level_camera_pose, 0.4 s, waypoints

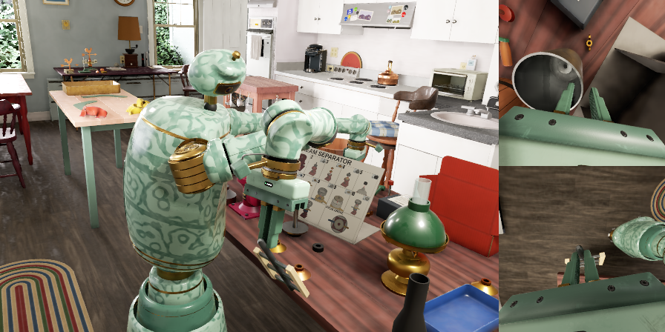R 48 372 676, -11 98 -13, -73 1 68, 10. L 431 564 1555, -1 100 0, -57 0 -82, 30. Base. Camera 709, 1 32 95, 100 -4 0
R512593419489598487427501568010 L608641639499600500443500418030 B500500500

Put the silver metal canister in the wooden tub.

R512593419489598487427501568000 L608643639500600500443500418030
